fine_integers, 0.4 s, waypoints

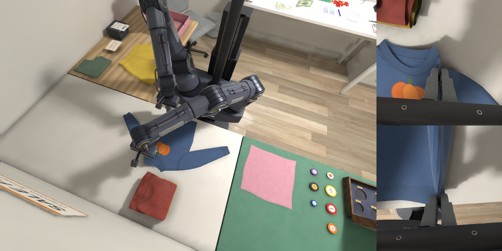R 292 -173 54, 0 1 -100, 4 -100 -1, 5. L 574 -162 53, 0 -8 -100, 4 -100 8, 3. Base. Camera 769 96 864, -47 -14 -87, -39 92 6
29222,-17326,5449,-31261,-609,-53,540,57376,-16201,5251,30571,638,47,325,0,0,0

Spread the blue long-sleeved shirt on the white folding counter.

28929,-18181,12405,-31403,-620,41,42,57079,-16781,12262,28709,580,123,52,-31,1,-1
